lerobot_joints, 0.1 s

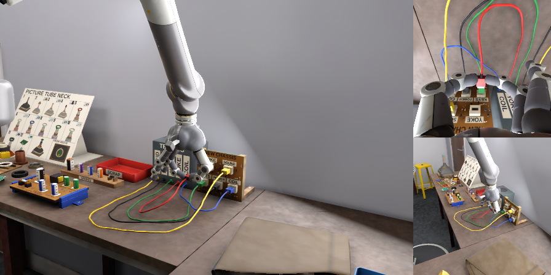R joints 17 55 10 99 -17 24 -110, 632 -71 88, 11 5 -99, -22 98 3, 13, tips 0 -21 157, 30 100 174, 0 16 160, -30 104 173. Torso joints 877. Base. Camera -124 -789 465, 74 63 -23, 66 -75 3
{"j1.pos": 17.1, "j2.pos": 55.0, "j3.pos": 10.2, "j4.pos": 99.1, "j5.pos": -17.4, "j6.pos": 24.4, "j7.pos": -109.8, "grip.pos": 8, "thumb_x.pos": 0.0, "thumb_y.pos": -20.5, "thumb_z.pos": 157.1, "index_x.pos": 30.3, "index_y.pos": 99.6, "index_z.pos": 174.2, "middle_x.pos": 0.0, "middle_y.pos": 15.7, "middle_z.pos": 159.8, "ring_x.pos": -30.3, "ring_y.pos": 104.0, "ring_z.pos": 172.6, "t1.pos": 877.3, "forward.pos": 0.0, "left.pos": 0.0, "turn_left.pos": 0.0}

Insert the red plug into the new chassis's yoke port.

{"j1.pos": 17.0, "j2.pos": 57.3, "j3.pos": 11.5, "j4.pos": 91.3, "j5.pos": -19.6, "j6.pos": 31.1, "j7.pos": -113.3, "grip.pos": 0, "thumb_x.pos": 0.0, "thumb_y.pos": -2.3, "thumb_z.pos": 146.8, "index_x.pos": 30.3, "index_y.pos": 95.6, "index_z.pos": 176.2, "middle_x.pos": 0.0, "middle_y.pos": -13.6, "middle_z.pos": 140.5, "ring_x.pos": -30.3, "ring_y.pos": 103.0, "ring_z.pos": 172.6, "t1.pos": 877.2, "forward.pos": 0.0, "left.pos": 0.0, "turn_left.pos": 0.0}
